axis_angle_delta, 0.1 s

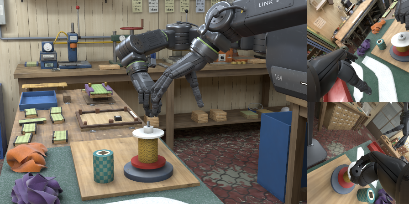R 514 -128 181, 0 0 -100, -23 97 0, 25, tips 13 21 104, 20 59 105, 5 57 105, -8 35 48, -18 34 43. L 535 135 266, 0 0 -100, -94 34 0, 81, tips 13 10 103, 18 -89 104, 3 -90 105, -11 -90 102, -24 -88 86. Base. Camera 852 909 459, -31 -92 -22, -95 32 0

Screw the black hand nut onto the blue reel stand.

right position: 1.6 3.3 1.2; rotation: -0.02 -0.05 1.00 8.5; gripper: 1.0; thumb: 0.2 2.4 -0.8; index: -0.2 -1.2 -0.4; middle: 0.0 -1.1 -0.4; ring: 0.0 0.0 0.0; little: 0.0 0.0 0.0
left position: 0.0 0.0 0.0; rotation: -0.97 -0.01 -0.24 0.1
base: 0.0 0.0 0.0
